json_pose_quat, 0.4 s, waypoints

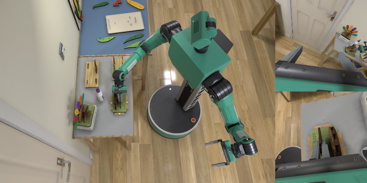R 540 -156 78, 31 56 -77, 87 -49 -1, 5. L 318 521 403, 82 -35 -45, -29 -94 19, 110. Base. Camera 776 442 1734, -22 -33 -92, -85 53 1
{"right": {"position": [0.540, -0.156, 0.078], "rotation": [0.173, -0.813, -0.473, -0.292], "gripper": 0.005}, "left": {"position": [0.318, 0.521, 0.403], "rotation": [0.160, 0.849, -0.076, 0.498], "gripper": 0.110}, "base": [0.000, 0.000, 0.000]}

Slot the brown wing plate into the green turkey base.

{"right": {"position": [0.540, -0.156, 0.062], "rotation": [0.175, -0.813, -0.473, -0.292], "gripper": 0.000}, "left": {"position": [0.319, 0.521, 0.403]}, "base": [0.000, 0.000, 0.001]}
